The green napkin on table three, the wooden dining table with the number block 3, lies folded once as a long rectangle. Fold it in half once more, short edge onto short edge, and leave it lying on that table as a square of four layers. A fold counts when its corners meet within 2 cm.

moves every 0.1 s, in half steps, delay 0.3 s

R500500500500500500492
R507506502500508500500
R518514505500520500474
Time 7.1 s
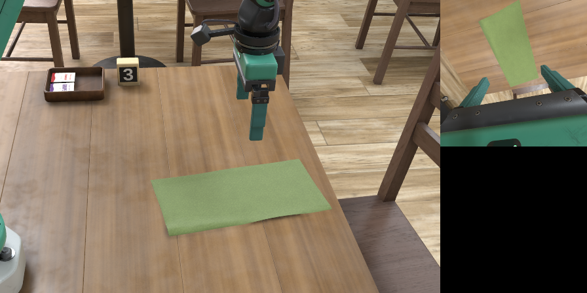C537 R516635450500600500487500599110

R541534513500546500500
R566554518500574500475
R584574523500598500500
R591588525500612500487
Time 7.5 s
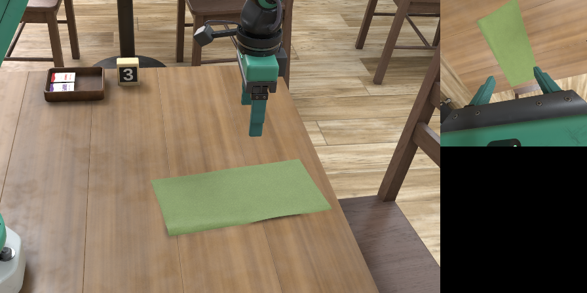C537 R518637451500600500494500600081

R587600526500618500500
R580610524499620498500
R567614520499616498500
R550612514499610498500
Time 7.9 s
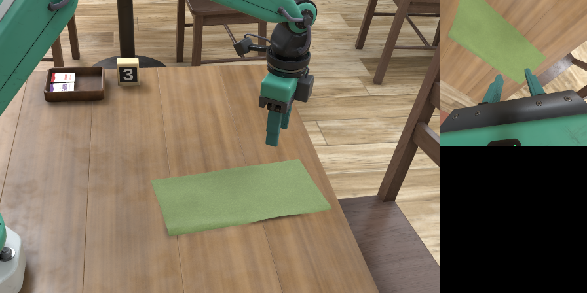C537 R531649454499600500548501588047

R532596509499584498500
R518572505501548498500
R507544502
R502522499
